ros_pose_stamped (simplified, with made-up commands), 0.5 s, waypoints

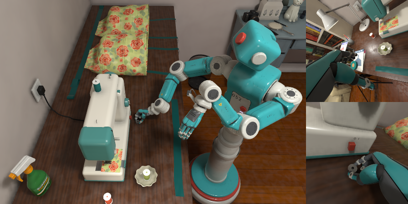R 378 -360 15, 57 2 -82, 3 -100 0, 7, tips 10 20 82, 10 44 83, 4 29 45, -6 26 39, -14 26 35. L 414 -39 303, 0 0 -100, -100 0 0, 63, tips 10 8 81, 14 -69 82, 3 -70 83, -8 -70 80, -19 -69 68. Camera 843 225 987, -47 -48 -74, -72 70 0
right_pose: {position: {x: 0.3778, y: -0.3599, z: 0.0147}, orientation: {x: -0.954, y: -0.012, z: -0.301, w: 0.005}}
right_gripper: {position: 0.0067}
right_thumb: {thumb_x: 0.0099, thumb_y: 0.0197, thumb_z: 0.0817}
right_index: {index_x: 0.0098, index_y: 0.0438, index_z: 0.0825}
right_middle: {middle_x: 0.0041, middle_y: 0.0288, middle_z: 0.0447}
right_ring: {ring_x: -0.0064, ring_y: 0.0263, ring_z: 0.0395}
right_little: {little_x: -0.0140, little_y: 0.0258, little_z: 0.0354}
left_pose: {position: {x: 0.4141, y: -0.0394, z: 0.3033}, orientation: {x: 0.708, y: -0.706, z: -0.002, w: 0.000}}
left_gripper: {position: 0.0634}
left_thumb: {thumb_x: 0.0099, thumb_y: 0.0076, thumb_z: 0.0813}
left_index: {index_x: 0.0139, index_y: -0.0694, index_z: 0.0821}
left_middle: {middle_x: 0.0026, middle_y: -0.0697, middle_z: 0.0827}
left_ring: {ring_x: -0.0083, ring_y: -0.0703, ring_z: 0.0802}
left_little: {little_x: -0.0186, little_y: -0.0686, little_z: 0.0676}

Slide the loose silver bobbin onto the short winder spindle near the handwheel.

right_pose: {position: {x: 0.3661, y: -0.3539, z: 0.0922}, orientation: {x: -0.954, y: -0.012, z: -0.301, w: 0.004}}
right_gripper: {position: 0.0000}
right_thumb: {thumb_x: 0.0112, thumb_y: 0.0328, thumb_z: 0.0771}
right_index: {index_x: 0.0123, index_y: 0.0305, index_z: 0.0785}
right_middle: {middle_x: 0.0041, middle_y: 0.0289, middle_z: 0.0415}
right_ring: {ring_x: -0.0064, ring_y: 0.0273, ring_z: 0.0373}
right_little: {little_x: -0.0140, little_y: 0.0268, little_z: 0.0345}
left_pose: {position: {x: 0.4142, y: -0.0393, z: 0.3033}, orientation: {x: 0.708, y: -0.706, z: -0.001, w: 0.000}}
